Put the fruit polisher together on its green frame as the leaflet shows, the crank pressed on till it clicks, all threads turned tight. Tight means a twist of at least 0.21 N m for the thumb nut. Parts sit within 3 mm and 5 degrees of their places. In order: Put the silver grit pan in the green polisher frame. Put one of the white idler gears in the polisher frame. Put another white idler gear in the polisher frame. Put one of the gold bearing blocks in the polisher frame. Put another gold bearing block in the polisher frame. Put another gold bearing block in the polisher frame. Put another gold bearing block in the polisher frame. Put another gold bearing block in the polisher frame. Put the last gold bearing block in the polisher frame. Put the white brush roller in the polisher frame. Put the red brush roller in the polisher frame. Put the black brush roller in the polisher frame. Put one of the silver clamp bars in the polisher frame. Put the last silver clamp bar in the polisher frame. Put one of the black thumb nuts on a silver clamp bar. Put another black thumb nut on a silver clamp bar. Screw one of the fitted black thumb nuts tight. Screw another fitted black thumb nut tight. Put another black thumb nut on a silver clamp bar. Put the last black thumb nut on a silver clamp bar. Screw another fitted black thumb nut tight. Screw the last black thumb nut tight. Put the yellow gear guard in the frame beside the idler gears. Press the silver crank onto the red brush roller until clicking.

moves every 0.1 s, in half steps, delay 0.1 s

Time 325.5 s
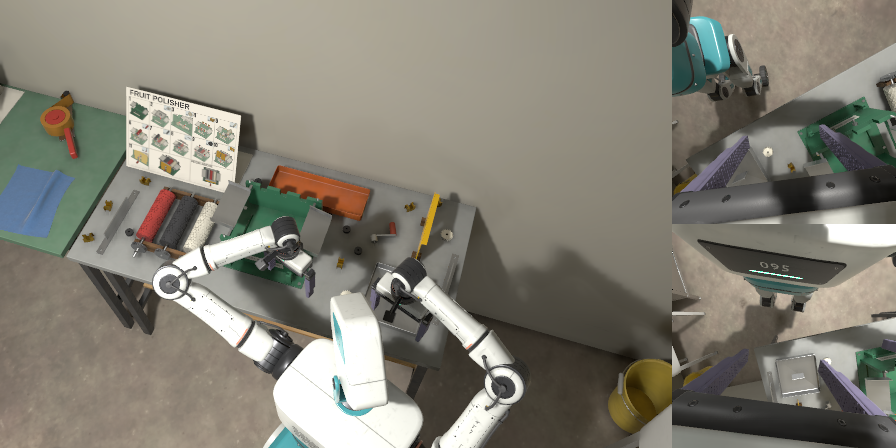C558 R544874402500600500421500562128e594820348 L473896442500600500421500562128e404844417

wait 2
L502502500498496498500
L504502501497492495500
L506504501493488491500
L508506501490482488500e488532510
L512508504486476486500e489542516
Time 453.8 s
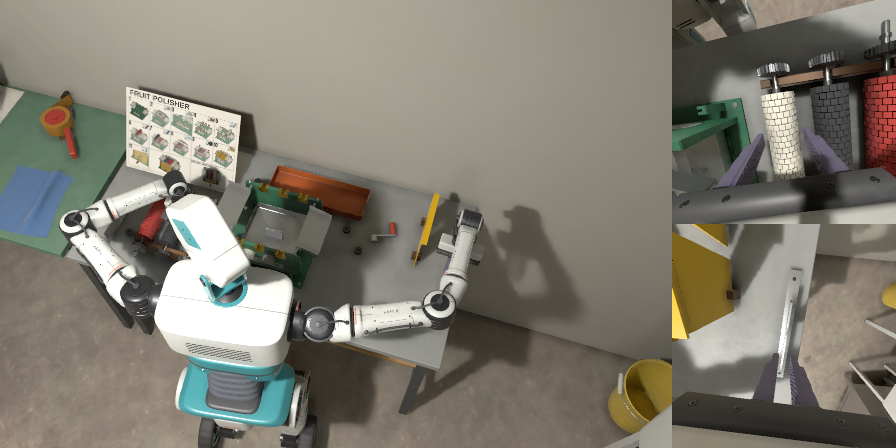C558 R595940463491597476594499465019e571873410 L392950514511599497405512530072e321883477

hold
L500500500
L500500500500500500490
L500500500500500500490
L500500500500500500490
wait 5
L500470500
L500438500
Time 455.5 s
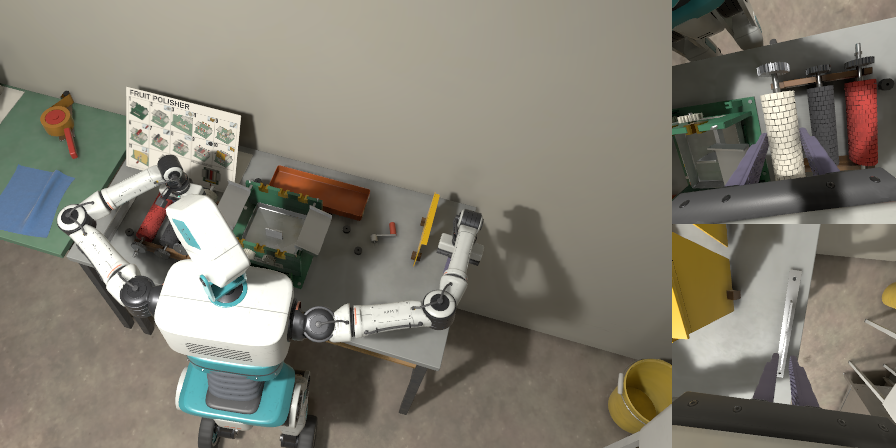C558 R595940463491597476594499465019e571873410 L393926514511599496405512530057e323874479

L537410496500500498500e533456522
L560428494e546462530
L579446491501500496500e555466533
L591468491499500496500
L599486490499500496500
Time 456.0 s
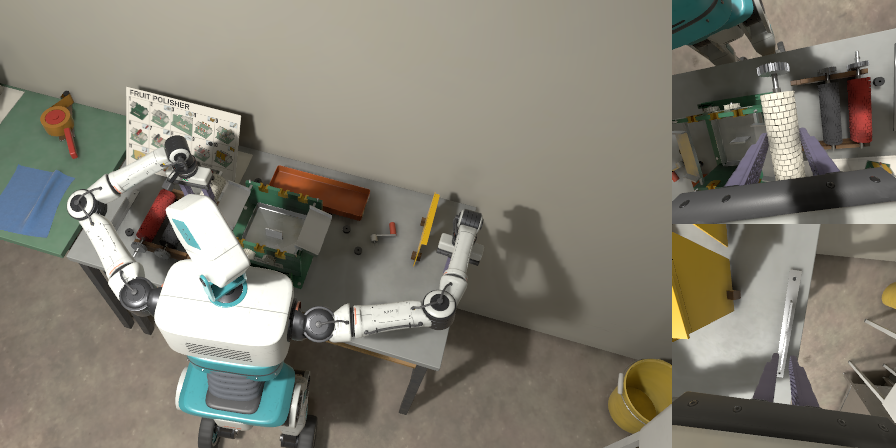C558 R595940463492597476594499465019e571873410 L405907513512599496406513530057e333865485

L601500488499500496500
L601510488501500494500
L599516488501500494500
L599520488499500496500
L599522490499500496500e574502518
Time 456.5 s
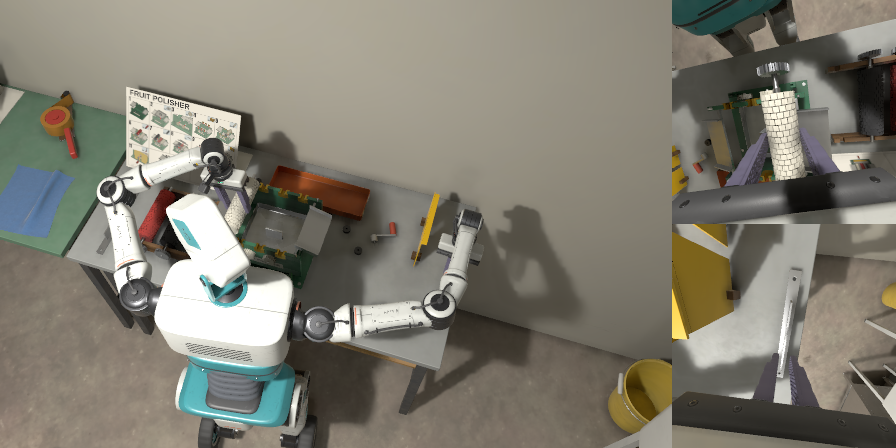C558 R595940463492597476594499465019e571873410 L435908510516599495406517530057e357864495

L597526490499500494500e571504514
L593526489e569506509
L589528490501500496500e570508505
L579528491501500496500
L564528492501500496500
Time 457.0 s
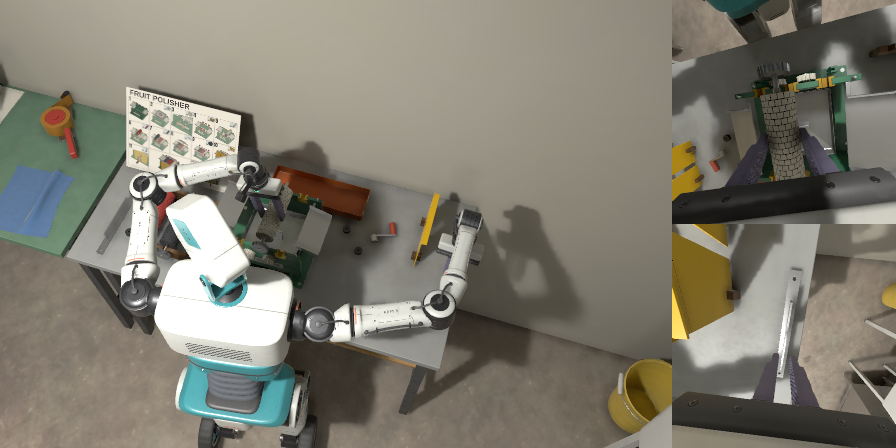C558 R595940463492597476594499465019e571873410 L461917507519598493407520530057e377865498

L543528495501500496500
L527526496
L512514500
hold
hold
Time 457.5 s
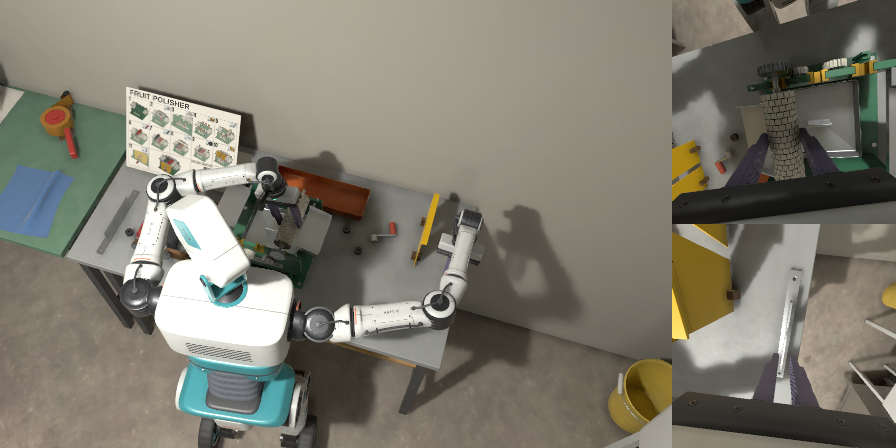C558 R595940463491597476594499465019e571873410 L470923506521598493407522529057e383868498

hold
hold
L500498500
L500502500505500497500
L500508502507500495500
L500508502507500495500
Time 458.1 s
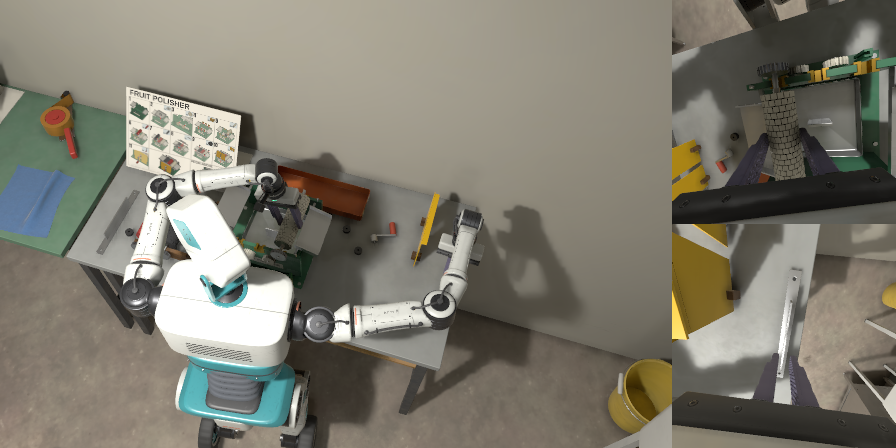C558 R595940463491597476594499465019e571873410 L470924506522597496407523530057e381869498

L500508502505500497500
L500508500
L500508500
L498508498
L499506496
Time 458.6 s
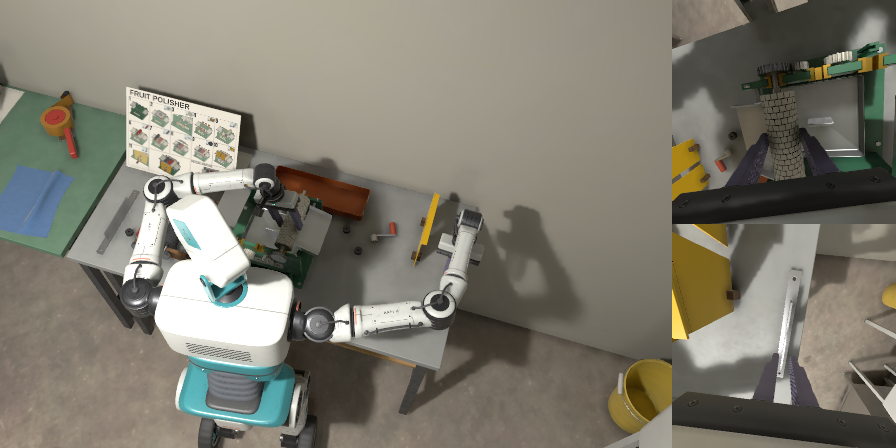C558 R595940463491597476594499465019e571873410 L470927506524597498408523531057e380870498

L499504496
L499504496496500501500
L498506498491500503500
L500506498491500503500
L500506500
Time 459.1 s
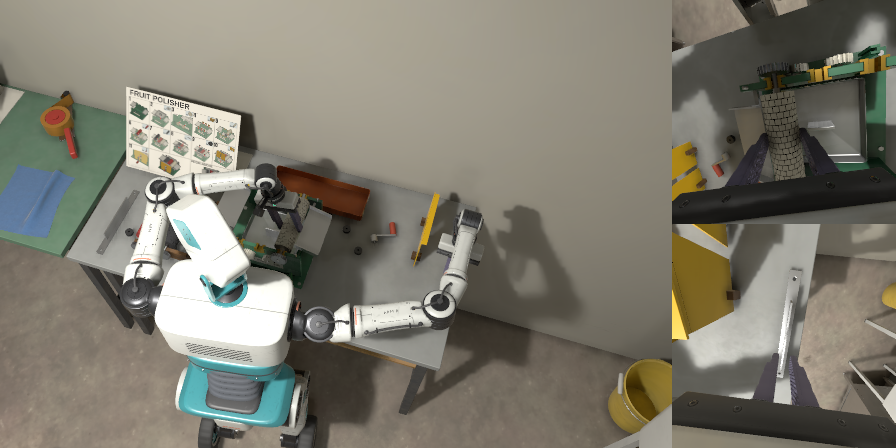C558 R595940463491597476594499465019e571873410 L470929506522597493407523529057e381872499

hold
hold
L500498500
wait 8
L500500500500500500510
L500500500500500500504
hold
hold
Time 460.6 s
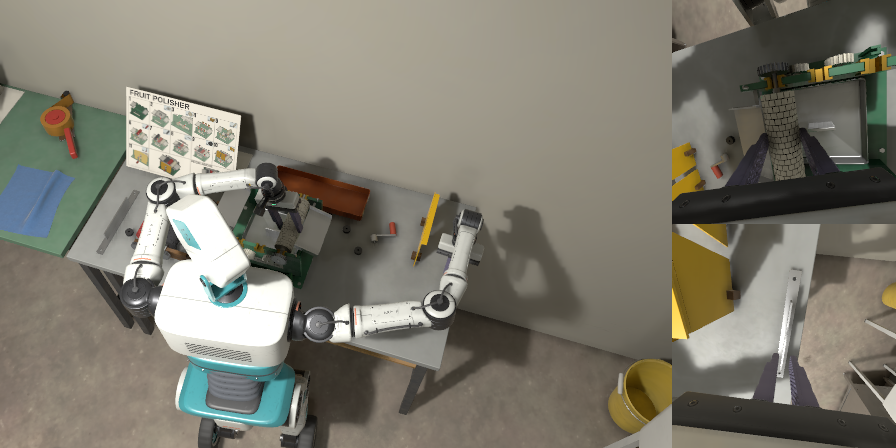C558 R595940463491597476594499465019e571873410 L470929506522597493407523529057e381872499

L498490500
L491464503
L479440507500500500503
L464434508502500502500
L446440509501500504505
